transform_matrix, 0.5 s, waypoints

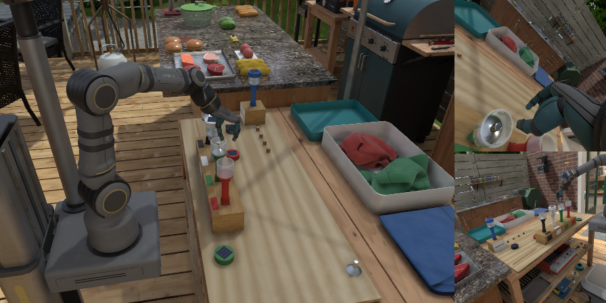R 416 200 273, -1 1 -100, 96 -27 -1, 14, tips 13 20 104, 13 56 105, 5 37 55. Base. Camera 225 -769 872, 16 82 -55, 98 -19 0
matrix: 0.267 0.964 -0.007 0.416 0.964 -0.267 0.006 0.200 0.004 -0.009 -1.000 0.273; gripper: 0.014; thumb: 0.013 0.020 0.104; index: 0.013 0.056 0.105; middle: 0.005 0.037 0.055
base: 0.000 0.000 0.000

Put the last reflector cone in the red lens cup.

matrix: 0.267 0.964 -0.001 0.552 0.964 -0.267 0.004 0.034 0.003 -0.002 -1.000 0.255; gripper: 0.018; thumb: 0.013 0.018 0.104; index: 0.012 0.060 0.105; middle: 0.005 0.036 0.061
